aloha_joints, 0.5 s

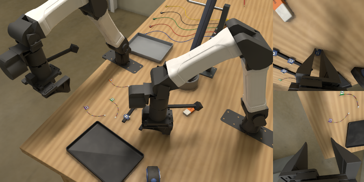R joints 0 27 72 83 88 -1, 398 -295 916, -4 3 -100, -3 100 3, 75. L joints 49 19 107 53 90 -4, 259 79 812, 0 -1 -100, 80 60 0, 19. Camera 721 296 1544, -54 -42 -73, -62 79 0
[0.849, 0.335, 1.874, 0.926, 1.570, -0.073, 0.26, 0.004, 0.475, 1.264, 1.447, 1.541, -0.024, 1.00]

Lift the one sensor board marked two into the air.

[0.835, 0.261, 1.905, 0.904, 1.533, -0.148, 0.18, 0.006, 0.433, 1.305, 1.404, 1.490, -0.104, 0.50]
